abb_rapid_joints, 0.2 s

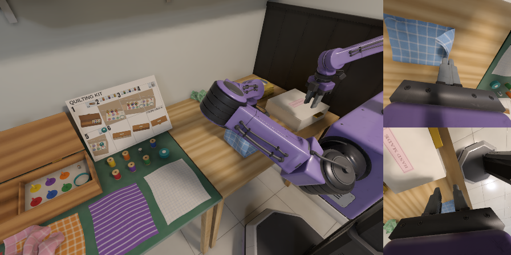R joints 169 49 24 138 -32 -79 -2, 339 -216 193, 0 0 -100, -98 20 0, 30. L joints 122 32 55 113 -47 -86 94, 437 125 116, 0 11 -99, -1 99 11, 2. Torso joints 690. Base. Camera 11 646 717, 63 -39 -67, -54 -84 -2
T_ROB_R: MoveAbsJ [169.4,48.8,24.3,138.3,-32.1,-78.8,-2.4], vmax, fine, tool0;
T_ROB_R: g_MoveTo 29.7;
T_ROB_L: MoveAbsJ [122.1,32.1,55.4,113.0,-47.0,-85.7,94.3], vmax, fine, tool0;
T_ROB_L: g_MoveTo 2.0;
Set_torso [690.1];
Set_base [0.0,0.0,0.0];

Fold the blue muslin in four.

T_ROB_R: MoveAbsJ [169.4,48.9,24.2,138.3,-32.2,-78.8,-2.5], vmax, fine, tool0;
T_ROB_L: MoveAbsJ [120.9,22.9,56.9,108.3,-44.4,-86.4,98.0], vmax, fine, tool0;
T_ROB_L: g_MoveTo 3.0;
Set_base [0.1,0.0,0.0];
